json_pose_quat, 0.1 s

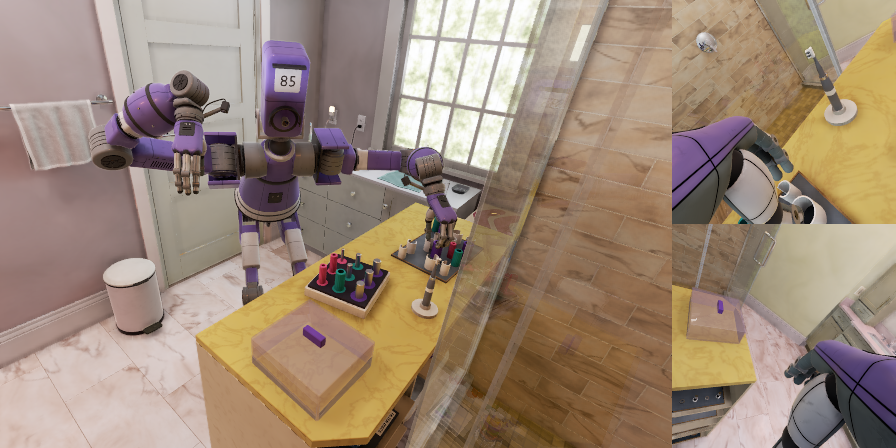R 419 -251 289, 0 0 -100, 99 -14 0, 96, tips 15 -12 123, 21 106 124, 4 106 125, -13 107 122. L 520 406 111, 0 0 -100, -99 -17 0, 36, tips 15 -21 125, 24 -72 126, 7 -72 126, -10 -40 66. Base. Camera 1283 -199 621, -83 31 -47, 30 95 8
{"right": {"position": [0.419, -0.251, 0.289], "rotation": [0.001, 0.754, 0.657, -0.001], "gripper": 0.096, "thumb": [0.015, -0.012, 0.123], "index": [0.021, 0.106, 0.124], "middle": [0.004, 0.106, 0.125], "ring": [-0.013, 0.107, 0.122]}, "left": {"position": [0.520, 0.406, 0.111], "rotation": [0.000, -0.764, 0.645, 0.000], "gripper": 0.036, "thumb": [0.015, -0.021, 0.125], "index": [0.024, -0.072, 0.126], "middle": [0.007, -0.072, 0.126], "ring": [-0.010, -0.040, 0.066]}, "base": [0.000, 0.000, 0.000]}

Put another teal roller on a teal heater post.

{"left": {"position": [0.520, 0.461, 0.104], "rotation": [0.000, -0.784, 0.621, 0.000], "ring": [-0.010, -0.040, 0.065]}}
